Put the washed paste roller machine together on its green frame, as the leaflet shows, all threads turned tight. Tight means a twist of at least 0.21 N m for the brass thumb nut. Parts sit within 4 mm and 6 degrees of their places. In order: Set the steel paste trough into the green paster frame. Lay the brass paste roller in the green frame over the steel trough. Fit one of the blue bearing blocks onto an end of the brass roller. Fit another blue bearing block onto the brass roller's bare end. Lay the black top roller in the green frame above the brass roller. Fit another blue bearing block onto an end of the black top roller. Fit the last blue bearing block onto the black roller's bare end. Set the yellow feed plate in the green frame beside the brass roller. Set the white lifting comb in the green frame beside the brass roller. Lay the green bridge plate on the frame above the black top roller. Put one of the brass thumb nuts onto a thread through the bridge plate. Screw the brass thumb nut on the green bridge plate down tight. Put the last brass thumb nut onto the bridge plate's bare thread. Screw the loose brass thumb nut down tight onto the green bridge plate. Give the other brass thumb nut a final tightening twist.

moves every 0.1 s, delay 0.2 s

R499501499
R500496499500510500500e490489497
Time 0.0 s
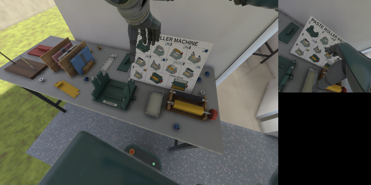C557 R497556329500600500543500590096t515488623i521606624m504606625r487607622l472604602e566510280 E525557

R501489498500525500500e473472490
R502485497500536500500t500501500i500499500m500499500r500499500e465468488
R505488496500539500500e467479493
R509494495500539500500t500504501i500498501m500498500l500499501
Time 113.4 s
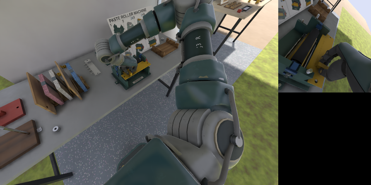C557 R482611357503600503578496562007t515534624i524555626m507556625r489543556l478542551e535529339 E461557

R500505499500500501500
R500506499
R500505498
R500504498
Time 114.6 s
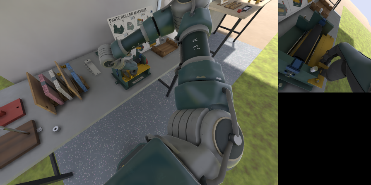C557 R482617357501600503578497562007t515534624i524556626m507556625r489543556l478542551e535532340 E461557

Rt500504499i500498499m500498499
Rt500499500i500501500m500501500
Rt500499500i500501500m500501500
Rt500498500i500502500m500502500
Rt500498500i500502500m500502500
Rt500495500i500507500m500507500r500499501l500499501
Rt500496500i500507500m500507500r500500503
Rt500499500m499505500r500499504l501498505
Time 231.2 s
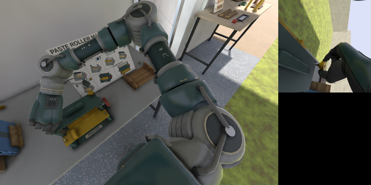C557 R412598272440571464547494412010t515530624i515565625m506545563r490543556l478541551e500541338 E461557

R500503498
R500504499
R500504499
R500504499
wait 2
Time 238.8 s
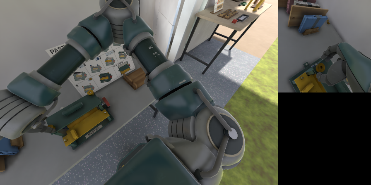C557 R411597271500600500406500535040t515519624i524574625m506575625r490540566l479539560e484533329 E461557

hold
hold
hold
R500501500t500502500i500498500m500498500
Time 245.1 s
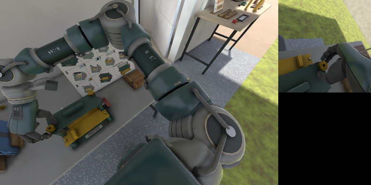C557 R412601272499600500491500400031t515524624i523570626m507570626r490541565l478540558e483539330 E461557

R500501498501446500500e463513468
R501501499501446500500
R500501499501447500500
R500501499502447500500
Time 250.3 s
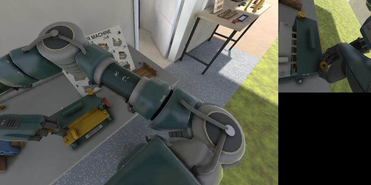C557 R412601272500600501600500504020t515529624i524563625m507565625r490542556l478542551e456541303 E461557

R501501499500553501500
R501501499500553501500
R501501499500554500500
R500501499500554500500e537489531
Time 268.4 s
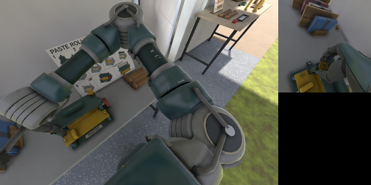C557 R412602272500600500401500515022t515528625i524565625m506566625r490540566l479539560e488540333 E461557

R500500499500509500500t501517495i499493498m500493497r500500497l501501497
R500500499500521499500t501518495m500492497r500500497
R499500498501534499500t501518494i498491497m500491496r500500497l501501498
R499500499501545500500t502518494r500500497l500500498
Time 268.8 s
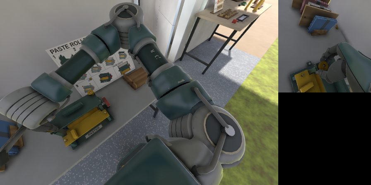C557 R412602272500600500402500519020t515530624i524564625m506565625r490540562l479539556e487540333 E461557

R499500499500552500500t503520493i498490497m499490496l500500498
R500500499500554500500t503523492i498489497m499489496r500501498l500500498
R500500499501554499500t504526490i498488496m499488495l500501498
R500500500501554499500r499501498
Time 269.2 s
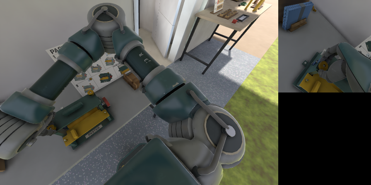C557 R412602272500600499430500571019t514530624i524563625m506565625r491540559l479540553e474539323 E461557

R500500500500554499500t503523492i498489497m500489496r499501499
R501500500500554500500t504525490i498488496m500488495l500501499e480499474
R501500500501553500500t504526490r500502499e484487474
R501500499501553499500e489485478
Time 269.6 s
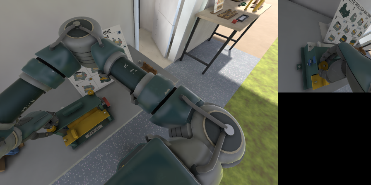C557 R412602272500600500501500600019t514530624i524563625m505564625r490541557l479541551e461543311 E461557

R501500500500553500500e492493485
R501500500500554500500e496501493
R501500499500554500500
R501500499500553500500
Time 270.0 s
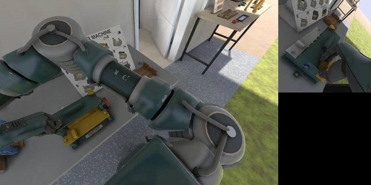C557 R412602272500600501571500571018t515531624i524564625m505564625r490543556l478542551e456539302 E461557

R501500499499553501500t502524491m501489496e507521518
R502500499499553500500t501517494i498491497m501492497
R502500499500553500500
R501501499501553500500t501519494
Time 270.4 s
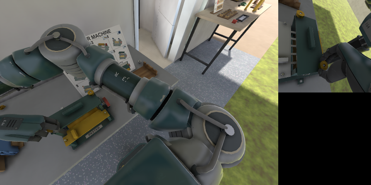C557 R412602272500600501600500500018t516531624i524564625m505564625r490543556l478542551e457544305 E461557

R501500499500546500500t501518494
R501500499499537500500e520508524
R500500498500523500500
Rt503519494
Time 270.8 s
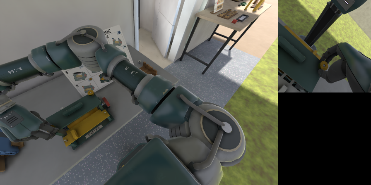C557 R412602272500600501574500433019t514530624i524564625m506564625r490543556l478542551e464548316 E461557

R500500498t504522493i498490497m500490497
Rt505525491i498488496m500489496
R500500498500500501500t505527490i498487496m499488495
R500500498500505501500t505530488i498486495m499487494
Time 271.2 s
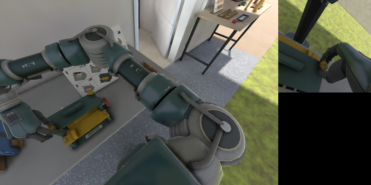C557 R412602272501600500559500419019t514530624i524564625m506564625r490543556l478542551e468549320 E461557

R500500498500511500500i497486495
R500500498500519500500
R500500498500526500500
R500500498500526501500
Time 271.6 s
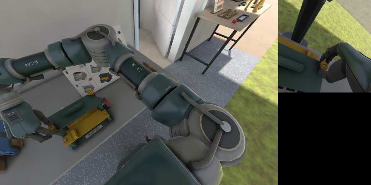C557 R412602272500600500552500415018t514530624i525563625m506563625r490543556l478542551e470549321 E461557

R500500498500521501500
R500500498500513500500t508530488i497486495
hold
hold
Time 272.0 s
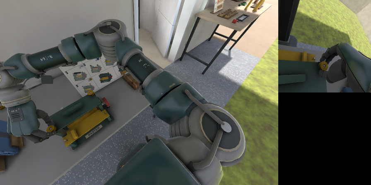C557 R412602272500600500524500403018t511530624i524563625m506563625r490543556l478542551e477548327 E461557

R500500498501509501500t510530488
R500500498501518501500
R500500498500521500500
R500500498500520500500t511530488
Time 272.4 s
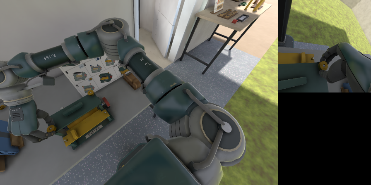C557 R412602272500600500511500401018t511530624i524563625m506563624r490543556l478542551e479547328 E461557

R500500499500513500500
Rt513531487
hold
hold
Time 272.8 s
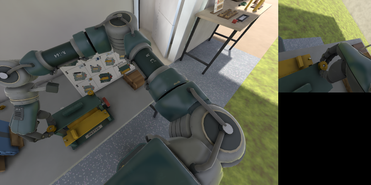C557 R412602272500600500485500401017t510530624i524562625m506563624r490543556l478542551e484545331 E461557

Rt508516496i499493498m500494498
Rt500499500i500499500m500499500
Ri500501500m500501500
Rt500499500i500502500m500502500
Rt501499500i500502500m500502500
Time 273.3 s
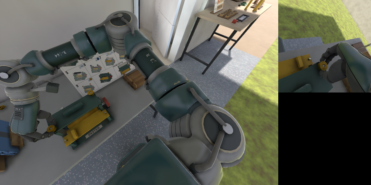C557 R412602272500600500485500401020t509528624i524563625m506564625r490543556l478542551e484545332 E461557

R501501499500501500500t501498500i500503500m500503500
Rt503494500i500506500m500505500r500498504l500499503
Rt504495500i499505500r500499503
Rt504497500r500498507l501498506
Rt502500500i500501500l500499503
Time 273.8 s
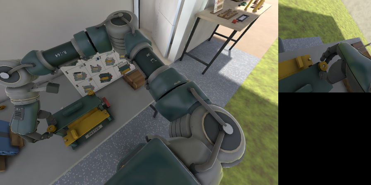C557 R412602272500600500484500401028t511525624i524568625m506568625r490542557l478542551e485545332 E461557

Rm500501500r500500504
Rr500500502l500500502
R500501499501495500500t501500500r500500502
R500501499501487500500
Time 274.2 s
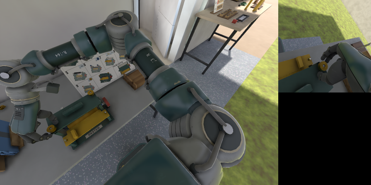C557 R412602272500600500484500401033t514523624i524571625m506570625r490541564l478540556e485545332 E461557

R500501498500478500500l500500501
R500501499500469500500
R501501499500467500500l501500501
R500500498500472500500
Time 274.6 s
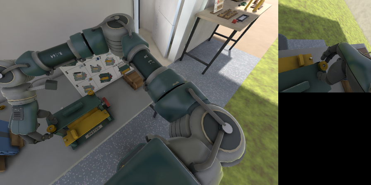C557 R412602272500600500501500400033t515523624i524571625m506571625r490541565l478540558e481547330 E461557

R501501499500482500500
Rl500499501
hold
R500500499501500500500
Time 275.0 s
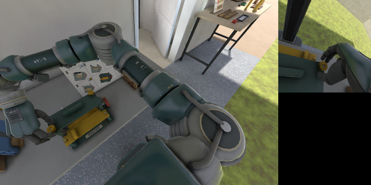C557 R412602272500600500540500408033t515523624i524571625m506571625r490541566l479540559e473549324 E461557

Rt500504500i500495500m500496500
hold
Rt500504500i500495500m500496500
Rt500503500i500495500m500496500
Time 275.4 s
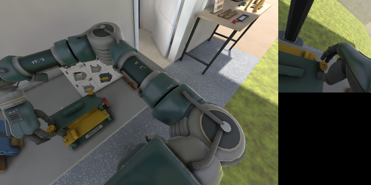C557 R412602272500600500541501409031t515523624i524570625m506570625r490541566l479539560e472549324 E461557

Rt500503500i500495500m500496500
Rt500499500i499500500m500496500
Rt500505499i499497499m500498499
Rt501517495i498491497m500493497r500500498l500501498
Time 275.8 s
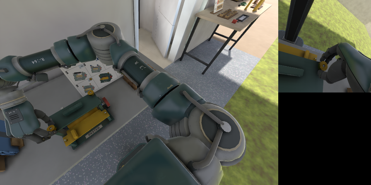C557 R412602272500600500541501409023t515527624i524564626m506565625r490541566l479539560e472549324 E461557

Rt502522493i499489496m500491496r500500497l501500497
Rr500500497l501501497
Ri498489497m499490496r500500497l501501497
Rr500500497
R501501499500504500500r500500497l500500498
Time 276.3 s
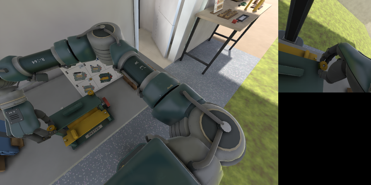C557 R412602272500600501541501409019t515529624i524563625m507564625r490541563l479539557e472549324 E461557

R501501499500511500500
R500501499500521500500r500501497l500500498
R500501499500529500500t503522493i498489496l500501498
R500500499500530500500t505525492i498487496m500489496r500501498l500501498
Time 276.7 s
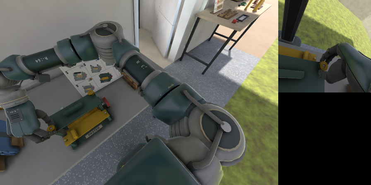C557 R412602272500600500531500405019t514529624i524562625m505563625r490541559l479540554e474549325 E461557

R499500499500526500500t508527490i497486495m500488495r499501498
R499500499500517501500t511528489i497486495m500486494l500501499
R500500499500508501500t512528489i497485494r500501499l500501499
Rr500501499
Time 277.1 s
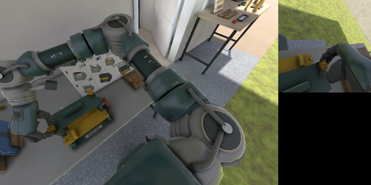C557 R412602272500600500492500400017t509531623i524562625m506563625r490542557l478541552e482546330 E461557

hold
Rt514528489
hold
hold
R501500499t515528488i496485494
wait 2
Rt508515496i498492497m499493497
Rt499500500i501500500m500499500
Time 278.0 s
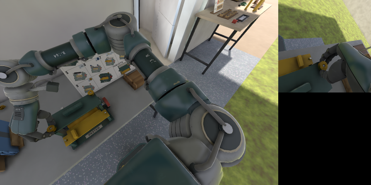C557 R412602272500600500489500401017t510530623i524562625m506563625r490543556l478542551e484545331 E461557

Rt500499500i501501500m500501500
R501500499t501499500i500501500m500502500
R501500499t501499500i500502500m500502500
Rt501498500i500503500m500502500
Rt503494500i500506500m500506500r500499504l501498502
Rt505494501i499505500m500505500l500499502
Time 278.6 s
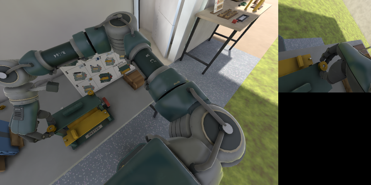C557 R412602272500600500489500401022t509528624i525564625m506565625r490543556l478542551e484545331 E461557

Rt504497501r500498507l500498506
Rt503500500l500499504
Rr500500503
Rr500500502l501500502
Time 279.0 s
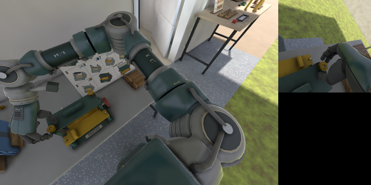C557 R412601272500600500488500401034t513522624i524570625m506571625r490541560l478540554e484545331 E461557

R500501499500496500500r500500502
R500501499500488500500r500500502
R500501499500479499500l500500502
R501501499500471499500r500500501
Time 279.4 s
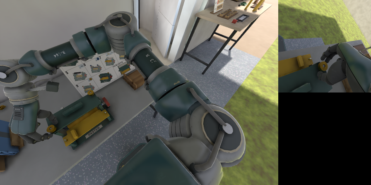C557 R412601272499600500491500400033t515523624i524570625m506571625r490541565l479539558e484545331 E461557

R500501499500470500500
R500501498500475500500
R501501498500484500500
R501500499501493500500
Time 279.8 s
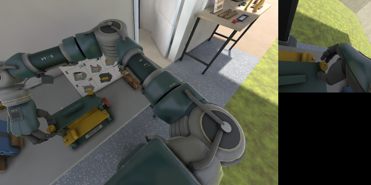C557 R412601272500600500527500404033t515523624i524570625m506571625r490541566l479539560e476549326 E461557

R500500500501498500500
hold
Rt500503500i500495500m500495500
R501501499
